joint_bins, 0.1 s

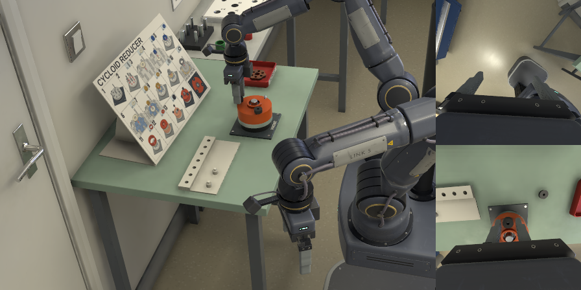R joints -4 32 6 83 -24 70 18, 517 -193 101, 0 0 -100, 0 -100 0, 31. L joints 7 -21 -27 105 -26 84 -4, 202 461 200, 0 0 -100, 47 -88 0, 110. Torso joints 405. Base. Camera -10 1367 1186, 29 -74 -61, -95 -30 -9

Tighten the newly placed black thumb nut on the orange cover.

133 129 136 128 124 130 90 73 128 128 128 128 128 128 128 255 128 128 128 128
